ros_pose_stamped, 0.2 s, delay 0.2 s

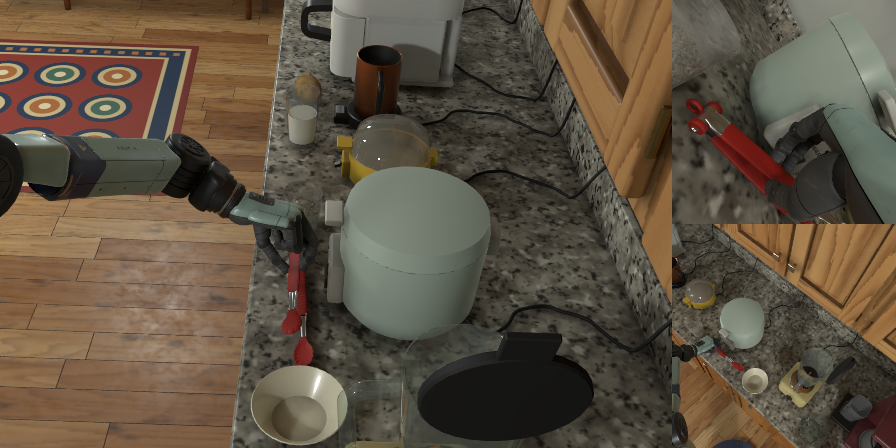R 451 -432 47, -33 -34 -88, 14 -94 31, 14, tips 16 31 124, 24 60 125, 7 59 125, -10 42 56, -22 42 51. Camera -448 -451 877, 77 -4 -64, 0 -100 6
pose: {position: {x: 0.4510, y: -0.4317, z: 0.0474}, orientation: {x: 0.969, y: 0.043, z: -0.176, w: 0.168}}
gripper: {position: 0.0136}
thumb: {thumb_x: 0.0159, thumb_y: 0.0309, thumb_z: 0.1239}
index: {index_x: 0.0235, index_y: 0.0600, index_z: 0.1254}
middle: {middle_x: 0.0066, middle_y: 0.0590, middle_z: 0.1248}
ring: {ring_x: -0.0100, ring_y: 0.0420, ring_z: 0.0562}
little: {little_x: -0.0218, little_y: 0.0418, little_z: 0.0509}

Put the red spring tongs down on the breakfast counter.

pose: {position: {x: 0.4493, y: -0.4249, z: 0.0451}, orientation: {x: 0.936, y: 0.009, z: -0.157, w: 0.316}}
gripper: {position: 0.0002}
thumb: {thumb_x: 0.0158, thumb_y: 0.0417, thumb_z: 0.1213}
index: {index_x: 0.0228, index_y: 0.0552, index_z: 0.1239}
middle: {middle_x: 0.0062, middle_y: 0.0536, middle_z: 0.1224}
ring: {ring_x: -0.0104, ring_y: 0.0415, ring_z: 0.0569}
little: {little_x: -0.0213, little_y: 0.0414, little_z: 0.0512}
